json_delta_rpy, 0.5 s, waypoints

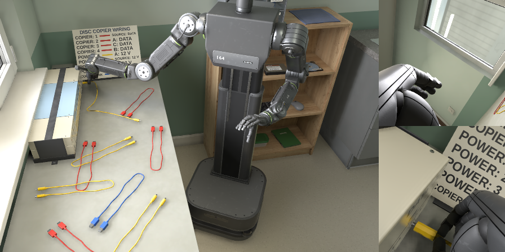R 72 -800 837, 13 -22 -97, -86 -51 0, 0, tips 14 31 91, 16 44 92, 6 38 53, -8 36 47, -18 35 43. L 336 105 936, 83 -28 -49, -37 40 -84, 81, tips 13 10 103, 18 -89 104, 3 -90 105, -11 -90 102, -24 -88 86. Base. Camera 1383 248 1783, -74 -26 -62, -34 94 1

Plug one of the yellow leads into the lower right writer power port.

{"right": {"position": {"x": 5.8, "y": -8.9, "z": 1.7}, "rotation": {"roll": -0.2, "pitch": 0.0, "yaw": 0.1}, "grip": 0.01, "thumb": {"thumb_x": 3.3, "thumb_y": 17.4, "thumb_z": -11.0}, "index": {"index_x": 4.1, "index_y": -16.5, "index_z": -13.5}, "middle": {"middle_x": 0.0, "middle_y": 0.0, "middle_z": -0.1}, "ring": {"ring_x": -0.1, "ring_y": -0.7, "ring_z": -0.3}, "little": {"little_x": 0.3, "little_y": 0.0, "little_z": 0.0}}, "left": {"position": {"x": -0.2, "y": 0.6, "z": 0.0}}}
